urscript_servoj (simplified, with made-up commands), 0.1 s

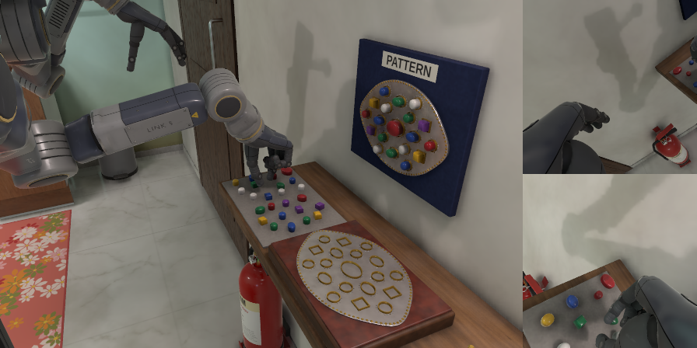R joints -82 57 79 93 -37 -69 -33, 486 60 33, 0 0 -100, 90 44 0, 6, tips 15 32 124, 16 61 125, 6 44 73, -10 40 65, -21 39 59. L joints -89 -66 137 129 80 -107 21, 334 341 232, 0 0 -100, -100 0 0, 96, tips 15 12 123, 21 -106 124, 4 -106 125, -13 -107 122, -28 -104 102. Torso joints 568. Base. Camera 227 -611 424, 31 83 -47, 93 -37 -4
right: servoj([-1.4309, 0.9887, 1.3849, 1.6272, -0.6470, -1.2019, -0.5770])
right: rq_move(239)
right: set_thumb([0.015, 0.032, 0.124])
right: set_index([0.016, 0.061, 0.125])
right: set_middle([0.006, 0.044, 0.073])
right: set_ring([-0.010, 0.040, 0.065])
right: set_little([-0.021, 0.039, 0.059])
left: servoj([-1.5551, -1.1597, 2.3914, 2.2557, 1.4005, -1.8683, 0.3676])
left: rq_move(0)
left: set_thumb([0.015, 0.012, 0.123])
left: set_index([0.021, -0.106, 0.124])
left: set_middle([0.004, -0.106, 0.125])
left: set_ring([-0.013, -0.107, 0.122])
left: set_little([-0.028, -0.104, 0.102])
set_torso([0.568])
set_base([0.000, 0.000, 0.0000])

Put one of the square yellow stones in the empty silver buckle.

right: servoj([-1.4297, 0.9883, 1.3846, 1.6285, -0.6450, -1.2033, -0.5801])
right: rq_move(253)
right: set_thumb([0.015, 0.033, 0.123])
right: set_index([0.016, 0.060, 0.124])
right: set_middle([0.006, 0.043, 0.072])
right: set_ring([-0.010, 0.040, 0.064])
right: set_little([-0.021, 0.039, 0.058])
set_base([0.000, 0.000, -0.0001])
